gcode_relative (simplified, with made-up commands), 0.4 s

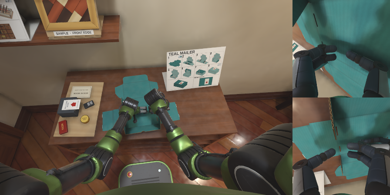R 477 -125 85, 9 14 -99, 0 99 14, 25, tips 0 -21 129, 12 21 130, -12 21 131. L 513 -31 15, 17 -57 -81, 8 82 -56, 20, tips 0 19 129, 12 -18 130, -12 -18 130. Base. Camera 97 -8 960, 49 -6 -87, -11 -99 0

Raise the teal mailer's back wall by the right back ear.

T1 G91 G1 X69.2 Y-5.1 Z9.5 A0.4 B3.1 C0.0 S26.2
T2 G91 G1 X0.0 Y0.0 Z0.0 A0.0 B0.0 C0.0 S29.6
